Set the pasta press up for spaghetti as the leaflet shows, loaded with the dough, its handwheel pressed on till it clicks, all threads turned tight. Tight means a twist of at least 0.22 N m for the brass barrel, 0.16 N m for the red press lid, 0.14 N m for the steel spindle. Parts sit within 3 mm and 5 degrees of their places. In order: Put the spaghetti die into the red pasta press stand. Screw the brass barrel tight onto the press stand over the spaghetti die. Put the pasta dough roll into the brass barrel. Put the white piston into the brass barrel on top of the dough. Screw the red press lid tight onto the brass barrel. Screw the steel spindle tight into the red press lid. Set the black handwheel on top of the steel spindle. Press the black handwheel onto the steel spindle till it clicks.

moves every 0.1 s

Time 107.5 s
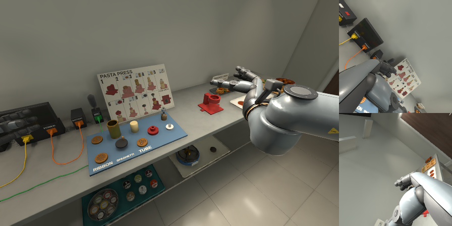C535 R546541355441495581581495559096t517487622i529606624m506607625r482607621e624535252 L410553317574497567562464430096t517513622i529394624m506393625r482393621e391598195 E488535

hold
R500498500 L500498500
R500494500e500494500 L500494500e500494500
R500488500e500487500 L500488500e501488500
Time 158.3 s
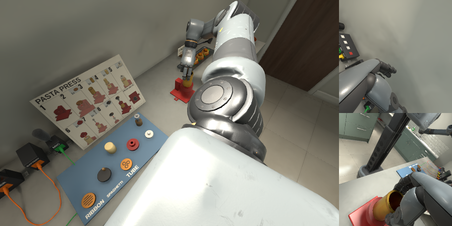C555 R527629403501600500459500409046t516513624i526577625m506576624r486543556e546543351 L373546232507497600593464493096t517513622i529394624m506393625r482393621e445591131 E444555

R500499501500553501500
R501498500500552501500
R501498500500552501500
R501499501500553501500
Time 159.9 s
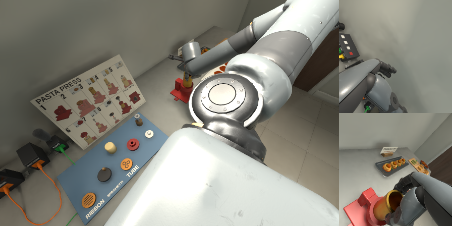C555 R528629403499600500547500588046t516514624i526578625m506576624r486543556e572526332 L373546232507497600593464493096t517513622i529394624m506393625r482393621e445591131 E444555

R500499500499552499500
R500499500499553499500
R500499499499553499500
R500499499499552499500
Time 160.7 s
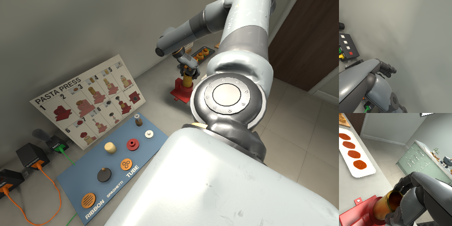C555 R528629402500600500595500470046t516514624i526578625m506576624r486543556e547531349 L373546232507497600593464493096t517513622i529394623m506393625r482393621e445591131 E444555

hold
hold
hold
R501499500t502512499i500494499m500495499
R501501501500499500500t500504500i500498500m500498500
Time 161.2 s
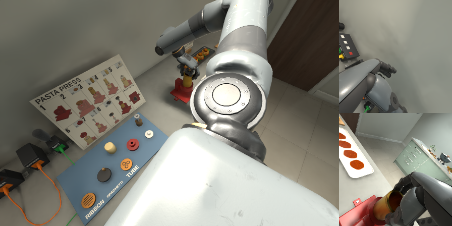C555 R528629403501600500595499468047t516514624i526577625m506576624r486543556e546531349 L373546232507497600593464493096t517513622i529394624m506393625r482393621e445591131 E444555

R501500501500495500500t500499500i500501500m500501500
R500500501500488501500t500499500i500502500m500501500
R500501501500471501500t500499500i500502500m500502500
R501501501501455500500t500498500i500502500m500502500
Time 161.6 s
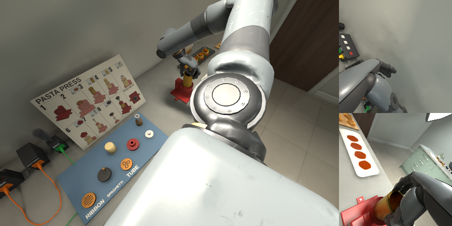C555 R528629403500600500598500482050t516512624i527580625m506578625r486543556e550530348 L373546232507497600593464493096t517513622i529394623m506393625r482393621e445591131 E444555

R500500500501448500500t500495500i500505500m500506500r500499502
R500499499501446500500t501495500i501506500m500508500r500499505
R500500499501446500500t501497500m500506500r500499505
R500501499501446500500m500502500r500499505
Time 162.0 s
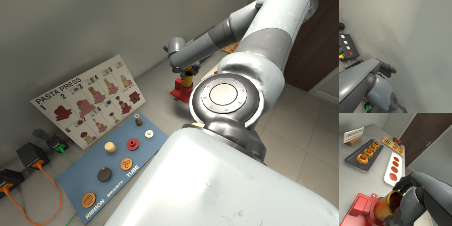C555 R528629404501600500576500565062t517507624i527585625m506586625r487542560e565528339 L373546232507497600593464493096t517513622i529394623m506393625r482393621e445591132 E444555

R500501499500446500500r500499505e531495471
R500500499500447501500t500501500r500499504
R499500499500446501500r500499503
R501500499501446500500
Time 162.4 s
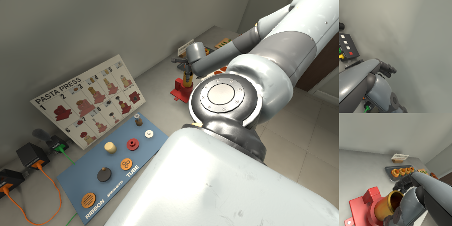C555 R527629403501600500504500600062t517507624i527586625m506586625r487540566e575525328 L373546232507497600593464493096t517513622i529394624m506393625r482393621e445591131 E444555

R501500500501446501500
R502501500500446501500
R502501500500446500500
R501500500500447500500
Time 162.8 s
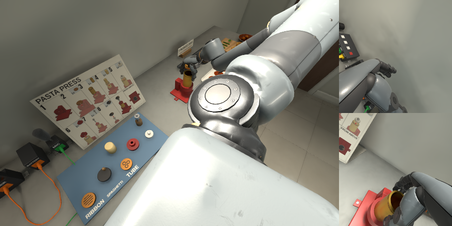C555 R527629403501600501430500571062t517508624i527586625m506586625r487540566e576524327 L373546232507497600593464493096t517513622i529394623m506393625r482393621e445591131 E444555

R501499500499446501500
R501499501499446500500
R500500501500446500500
R500500501500447500500
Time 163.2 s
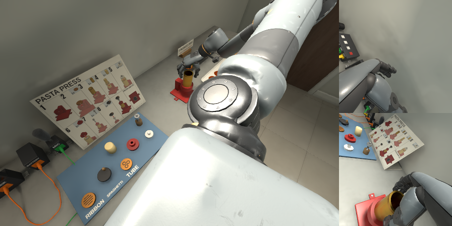C555 R528629403500600501400500497062t517508624i527586625m506586625r487540566e566529339 L373546232507497600593464493096t517513622i529394623m506393625r482393621e445591131 E444555

R500500501500447500500
R500500501500446500500
R499500501499446500500
R499499501500446499500
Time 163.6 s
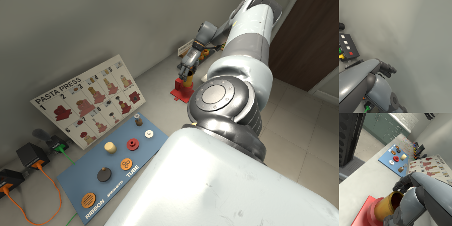C555 R528629403499600500434500425062t517508624i527586625m506586625r487540566e551539349 L373546232507497600593464493096t517513622i529394624m506393625r482393621e445591131 E444555

R499499500500446499500
R499499500500447499500
R498500501500446499500
R498499501500446499500
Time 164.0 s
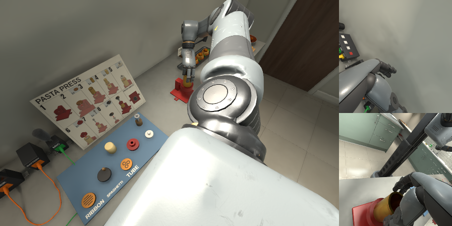C555 R528629403500600500510500401062t517508624i527586625m506586625r487540566e540543353 L373546232507497600593464493096t517513622i529394623m506393625r482393621e445591131 E444555

R499499501500447499500
R499499501501446500500
R499499501501446500500
R499499501501446500500
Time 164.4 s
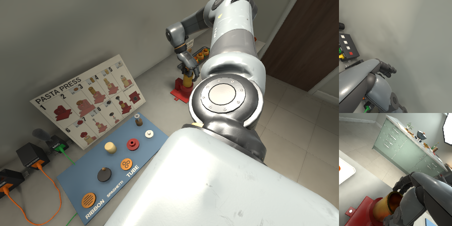C555 R529629403500600500579500439062t517508624i527586625m506586625r487540566e541535352 L373546232507497600593464493096t517513622i529394623m506393625r482393621e445591131 E444555

R499499501501446500500
R499500501501446499500
R499500501501447499500
R499500501500447500500
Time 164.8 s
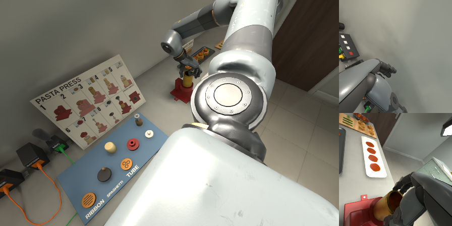C555 R528629403500600500599500517062t517508624i527586625m506586625r487540566e552529347 L373546232507497600593464493096t517513622i529394623m506393625r482393621e445591131 E444555

R500500501500447500500
R500500500501447500500
R500499500501447500500
R501500500501447500500e535499470
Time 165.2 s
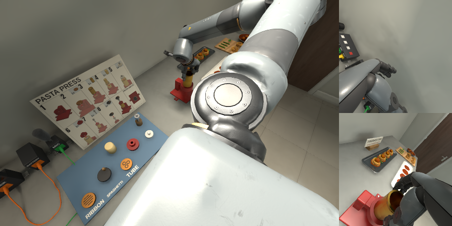C555 R527629403500600500555500584062t517508624i527586625m506586625r487540566e568527336 L373546232507497600593464493096t517513622i529394623m506393625r482393621e445591131 E444555

R500500500500448500500
R500501499500452501500
R502501501501468501500e507493489
R502500502
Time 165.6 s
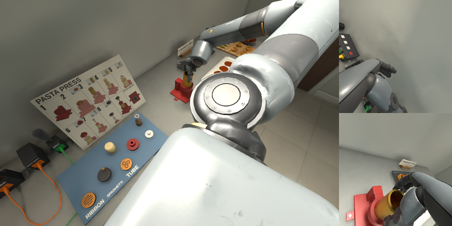C555 R527629403500600500490500600062t517508624i527586625m506586625r487540566e576526328 L373546232507497600593464493096t517513622i529394623m506393625r482393621e445591131 E444555

hold
hold
Ri500498500m500498500
R501499500500500500500t500504500i500495500m500495500
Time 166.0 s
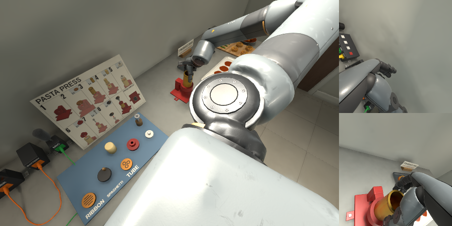C555 R528629403500600500489500599061t517508624i527586625m506586625r487540566e576525328 L373546232507497600593464493096t517513622i529394623m506393625r482393621e445591131 E444555

Rm500495500
R500500500t500504500i500495500m500495500
Rt500504500i500495500m500495500
Ri500495500m500495500
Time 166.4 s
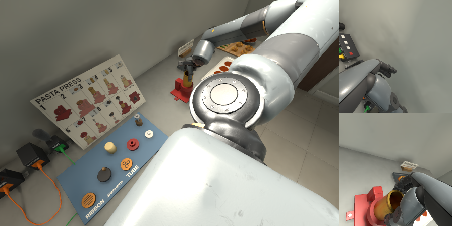C555 R528629403500600500489500599051t517512624i527580625m506580625r487540566e576525327 L373546232507497600593464493096t517513622i529394623m506393625r482393621e445591131 E444555

Rt500504500i500500499m500500499
Rt500503500i500499500m500498500
Rt500509499i500496500m500495499r500500498
Rt501513498i499492499m500492498r500500497
Rt501513498r500500497
R500500501500506500500t501514498i499491499m500491498r500500497
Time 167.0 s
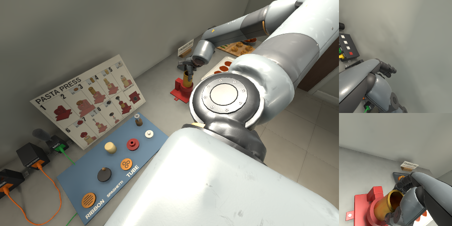C555 R528629403500600500489500599047t517514624i526578624m506578624r487540564e576525327 L373546232507497600593464493096t517513622i529394623m506393625r482393621e445591131 E444555

R500500501500514500500r500500497
R500500501499529500500t501515498r500500497
R500500501499543500500r500500497
R500500501500551499500
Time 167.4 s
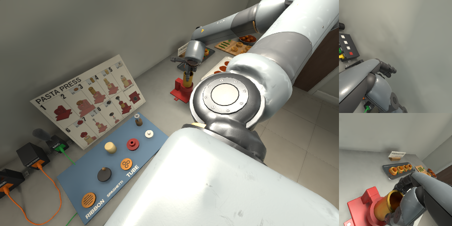C555 R527629404499600499530501595047t516514624i526577624m506577624r487540560e571526333 L373546232507497600593464493096t517513622i529394623m506393625r482393621e445591132 E444555

R500500501500553499500r500501498
R501500501500553500500
R501500500500552500500
R501500500499552500500t503516498i500494499m500493499r500501499
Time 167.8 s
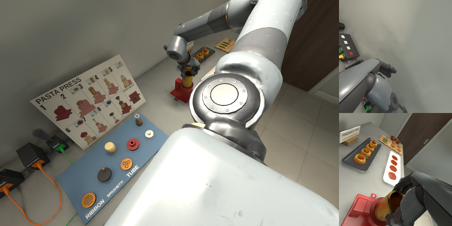C555 R528629404500600501589500545047t516513623i526577625m506577624r487541558e558529344 L373546232507497600593464493096t517513622i529394623m506393625r482393621e445591131 E444555

R500500500499553500500e465509519
R500500500499553500500
R500500500499553500500
R500500500499552501500r500501499
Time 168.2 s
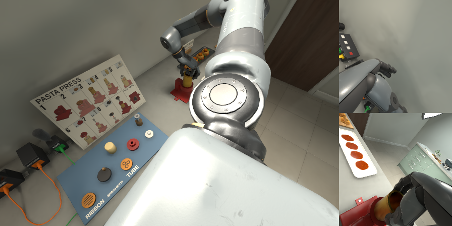C555 R528629404501600500594499467047t516513624i526577624m506577625r487542557e544534351 L373546232507497600593464493096t517513622i529394623m506393625r482393621e445591131 E444555

R500500500500552501500
R500500500500553501500
R500500500500552501500
R500500500500552501500
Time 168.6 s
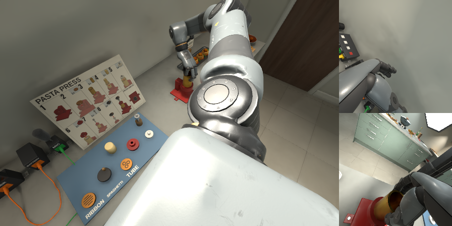C555 R528629403501600500543500410047t517514624i526577624m506577625r486543556e540543353 L373546232507497600593464493096t517513622i529394623m506393625r482393621e445591131 E444555

R500500500500552501500e508511498
R500500500500552501500
R501500499500553501500
R500500499500553501500
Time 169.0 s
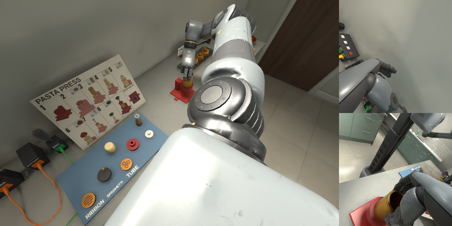C555 R528630403501600500465500406047t517513624i526577624m506577625r486543556e546545352 L373546232507497600593464493096t517513622i529394623m506393625r482393621e445591131 E444555

R500500500500552501500
R500500500500552501500
R500500500500553501500
R500500500500553500500
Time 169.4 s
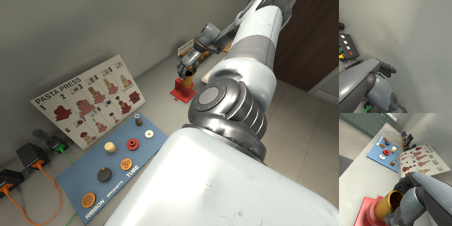C555 R527630403500600499409500460047t517514624i526577624m506577625r486543556e559536345 L373546232507497600593464493096t517513622i529394623m506393625r482393621e445591131 E444555

R500500500500552500500
R500500500501553500500
R499500500501552500500e522477473
R499499500501546500500
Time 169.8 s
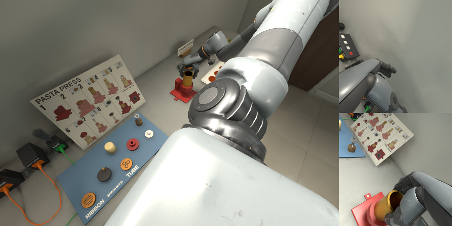C555 R527630404500600500407500537047t517514624i526577624m506577625r486543556e569524334 L373546232507497600593464493096t517513622i529394623m506393625r482393621e445591131 E444555

R499499501500539501500
R500499501500535500500
R499500500500523500500
hold
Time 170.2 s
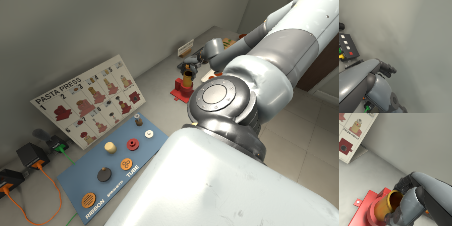C555 R528630404499600500437500578047t517514624i526577624m506577625r486543556e575523328 L373546232507497600593464493096t517513622i529394623m506393625r482393621e445591131 E444555

hold
hold
R500499500t501513499
R500499500501498499500t500506500i500498500m500497500
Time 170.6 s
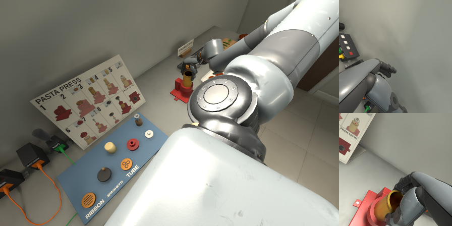C555 R527630403499600500437500578047t517514624i526577624m506577625r486543556e575523327 L373546232507497600593464493096t517513622i529394624m506393625r482393621e445591131 E444555

R500500500500495499500t500499500i500501500m500501500
R500500500500489500500t500499500
R500500500501473501500t500499500i500502500m500502500
R500500500501457500500t500498500i500502500m500502500
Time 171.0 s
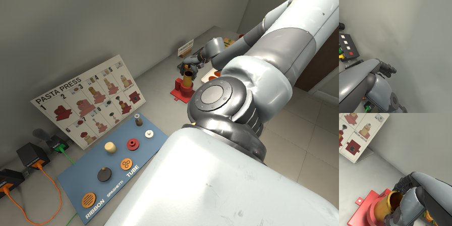C555 R527630404500600501422499562051t517511624i526579624m506578625r486543556e572522331 L373546232507497600593464493096t517513622i529394624m506393625r482393621e445591132 E444555

R501501499500450499500t500496500i500505500m500505500
R501501499499449500500t500495500i501506500m500507500r500499505
R501500500499449500500t500497500r500497506
R501500500500449500500t500499500r500498507
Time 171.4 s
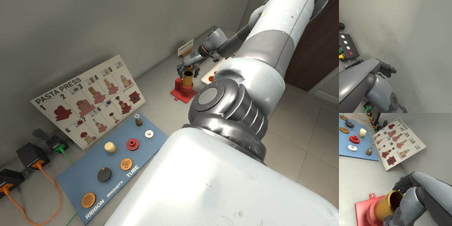C555 R528630403500600500400500491062t517507624i527585624m506585625r487541560e564530340 L373546232507497600593464493096t517513622i529394623m506393625r482393621e445591131 E444555

R500500499500449500500t500501500r500499505
R500500499500449499500r500500504
R500500500501449499500e469526519
R499500501500452500500
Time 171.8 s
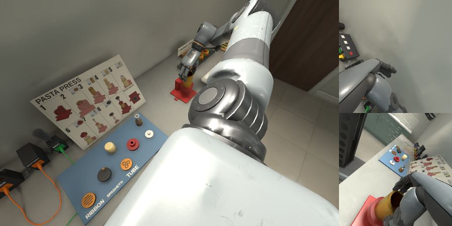C555 R528630403500600500435500424062t517507624i527585624m506586625r487540566e553542349 L373546232507497600593464493096t517513622i529394624m506393625r482393621e445591131 E444555

R499499501500470500500
R500499500
hold
hold
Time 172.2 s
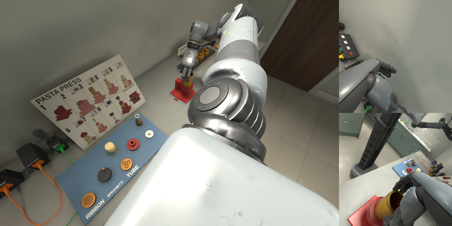C555 R528630403499600500456500410061t517507624i527585624m506586625r487540566e548545351 L373546232507497600593464493096t517513622i529394623m506393625r482393621e445591131 E444555

Rt500502500i500497500m500497500
Rt500505500i499495500m500495500
Ri499495500m500495500
Rt500504500i500495500m500495500
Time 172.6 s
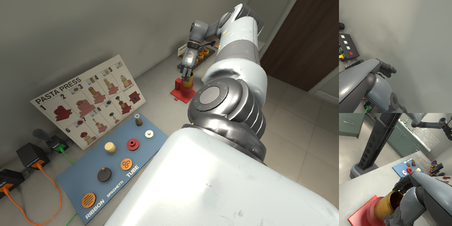C555 R528630403500600500456500410053t517511624i527581624m506582625r487540566e548545351 L373546232507497600593464493096t517513622i529394623m506393625r482393621e445591131 E444555

Rt500504500i500495500m500495500
Rt500504500i500495500m500494500
Rt500500499i500500501m500499499
Rt500507500i500497500m500497499r500500499
Rt501516498i500493499m500493498r500500497
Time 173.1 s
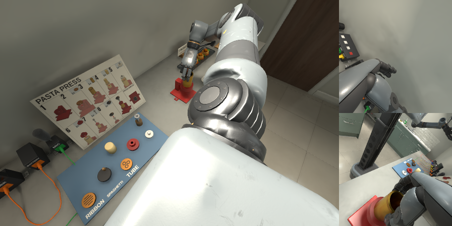C555 R528630403500600500456500410048t517513624i526578625m506578625r487540566e548545351 L373546232507497600593464493096t517513622i529394623m506393625r482393621e445591131 E444555

Rt501521497i499490498m500490497
R500500500500501500500t501519497r500500497
R500500500500507500500t501520496i499489498m500488497r500500497
R500500500500515500500t502520497m500489498r500500497
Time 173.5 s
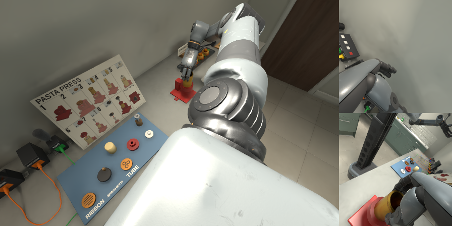C555 R528630403500600500450500414046t516514623i526577624m506577624r487540562e549545351 L373546232507497600593464493096t517513622i529394624m506393625r482393621e445591131 E444555

R500500500500527500500r500500497
R499500500499536500500
R500500500499535500500r500501497
R500500500500530500500
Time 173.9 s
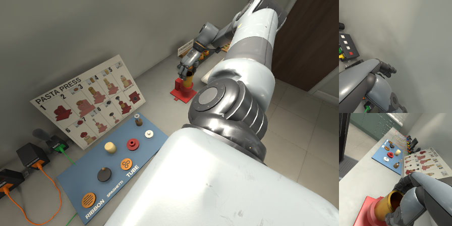C555 R528630403500600500415500447046t516514623i526577624m506577625r487541558e556539347 L373546232507497600593464493096t517513622i529394623m506393625r482393621e445591131 E444555

R500500500500528500500
R500500500500527501500t502521497r500501499
R500500500500527501500
R500500501500527500500
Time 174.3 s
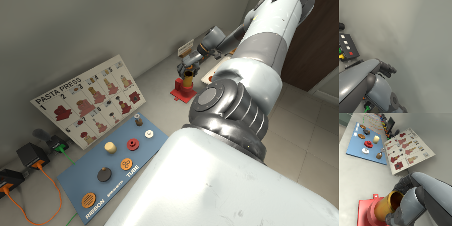C555 R528630403500600500401500486046t515514623i526576624m506578625r487542557e563532342 L373546232507497600593464493096t517513622i529394624m506393625r482393621e445591131 E444555

R500500501500527500500
R500500501500527500500
R501500501500521500500t507521497r500501500
R500500500500492500500
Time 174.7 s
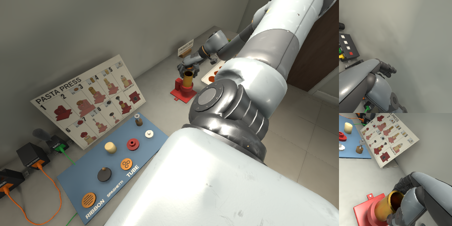C555 R528630403500600500401500516046t513515623i526577624m506577625r486543557e567526337 L373546232507497600593464493096t517513622i529394624m506393625r482393621e445591132 E444555

Rt510521497m500489497
hold
R500500498t503521497
hold
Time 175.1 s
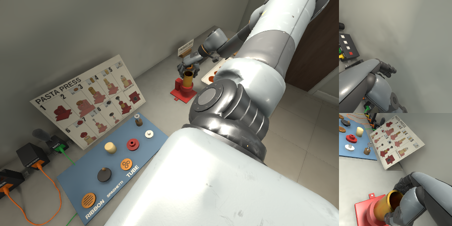C555 R528630403500600500400500505046t518514624i526577624m506576625r486543557e565528338 L373546232507497600593464493096t517513622i529394624m506393625r482393621e445591131 E444555

R500500498500502500500
R500501498500508501500
R500500498500513501500
R500500498500515500500
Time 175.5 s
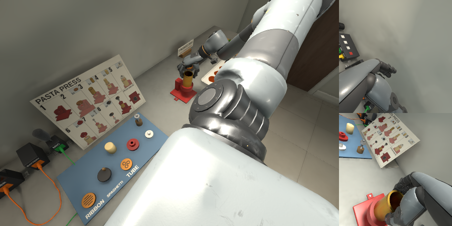C555 R528630403500600500402500519046t516514624i526577624m506577625r486543557e566526337 L373546232507497600593464493096t517513622i529394623m506393625r482393621e445591131 E444555

R500500498500515500500
R500500499500515500500
R500500499500513500500
R500500498500507501500
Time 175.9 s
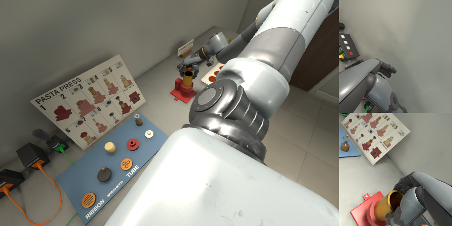C555 R528630403500600500407500537046t516514624i526577624m506577625r486543557e568523335 L373546232507497600593464493096t517513622i529394623m506393625r482393621e445591131 E444555

hold
R500501499500500500500
hold
R500500498
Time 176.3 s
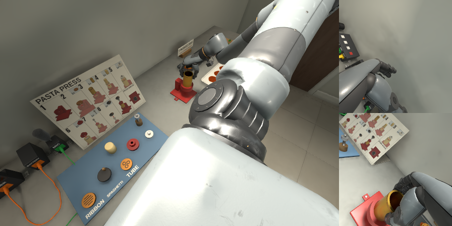C555 R528630403500600500408500538046t517514624i526577624m506577625r486543557e568523334 L373546232507497600593464493096t517513622i529394623m506393625r482393621e445591131 E444555

hold
Rt502513499i499493500m500494499
R500501497t500502500i500499500m500499500
R500501497500497500500t500499500i500501500m500501500
R500501497500493500500t500498500i500501500m500501500
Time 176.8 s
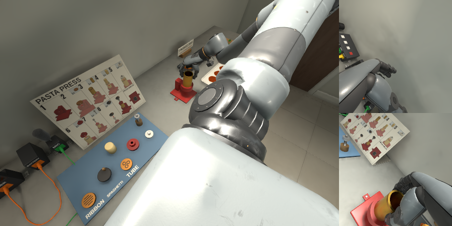C555 R528630403500600500407500536049t516513624i526579625m506579625r486543557e568523334 L373546232507497600593464493096t517513622i529394623m506393625r482393621e445591131 E444555

R500501497500485500500t501498500i500501500m500501500
R500500498500471500500t501497500i500502500m500501500
R501500500500460500500t500494500i501507500m500507500r500499503
R501501500500456500500t500496500m500508499r500499505
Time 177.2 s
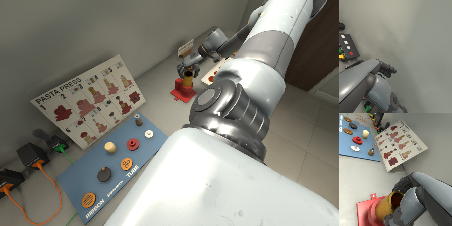C555 R528630403500600500401500490059t517508624i527584625m506584625r487542558e565528339 L373546232507497600593464493096t517513622i529394623m506393625r482393621e445591131 E444555

R500501500500456500500m500505499r500499505
R500500500500456500500i500501500m500501500r500499505
R500499500500456500500r500499504
R499499500500456499500m500499500r500499504e473524516
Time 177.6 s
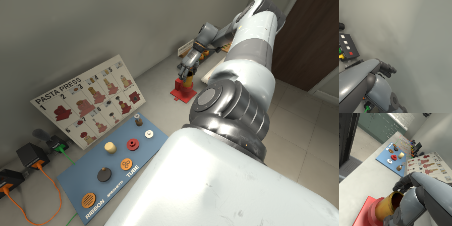C555 R528630402499600500428499430062t517507624i527586625m506587625r487541565e557541347 L373546232507497600593464493096t517513622i529394623m506393625r482393621e445591131 E444555

R499500500500456499500
R499500501500456500500
R499500500500464500500
R499499500500480499500
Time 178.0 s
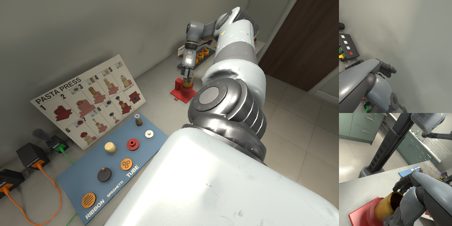C555 R528630402500600499478499402062t517507624i527586625m506586624r487541567e547547351 L373546232507497600593464493096t517513622i529394623m506393625r482393621e445591131 E444555

hold
hold
hold
R499500501
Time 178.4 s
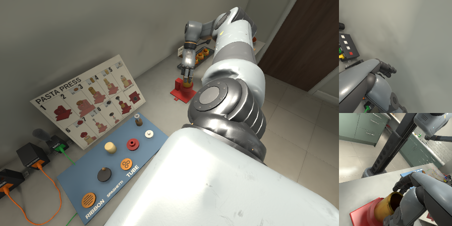C555 R528630403500600499480499402062t517507624i527586625m506586624r487541567e545548352 L373546232507497600593464493096t517513622i529394623m506393625r482393621e445591131 E444555

R498500502
R499500502
hold
hold
hold
